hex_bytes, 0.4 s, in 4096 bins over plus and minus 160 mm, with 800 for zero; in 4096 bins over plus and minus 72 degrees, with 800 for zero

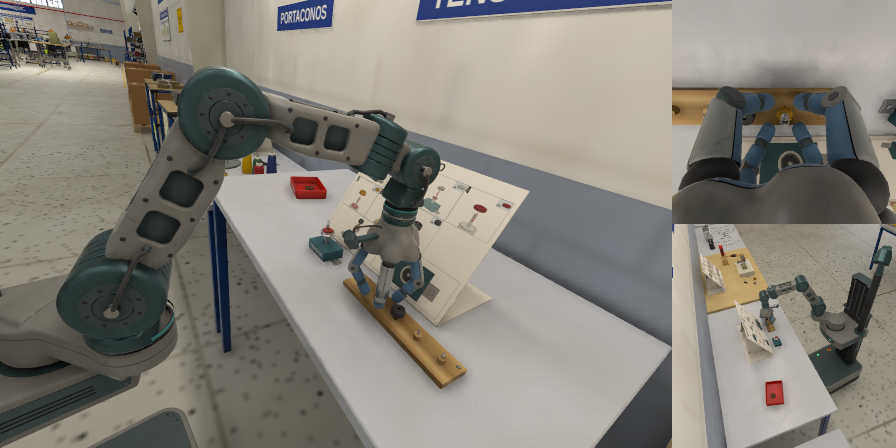R 136 378 489, 0 100 0, 23 0 97, 42, tips 0 -30 157, 30 0 157, 0 31 158, -31 0 157. Base. Camera 415, 5 44 90, 99 -12 0

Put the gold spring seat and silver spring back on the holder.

7FD809824800800800EB48008687EE7838007E280077D7E28828007E2800800800
